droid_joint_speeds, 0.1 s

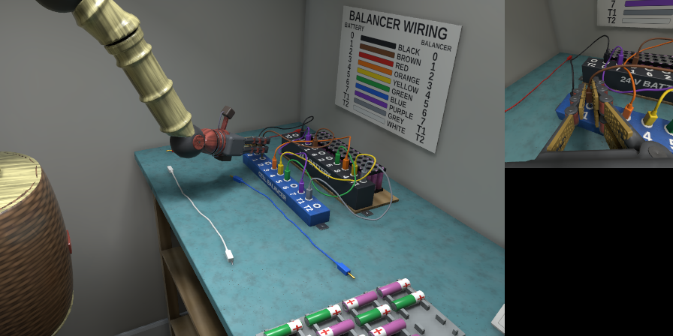R joints -3 8 87 59 155 47 10, 741 124 82, 87 35 -33, 38 -93 1, 10. Torso joints 301. Base. Camera 239 -877 576, 38 80 -45, 90 -43 0

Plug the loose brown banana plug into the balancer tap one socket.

[0.00, 0.00, 0.00, 0.00, 0.00, 0.00, 0.00, 1.00, 0.000, 0.000, 0.000, 0.00]
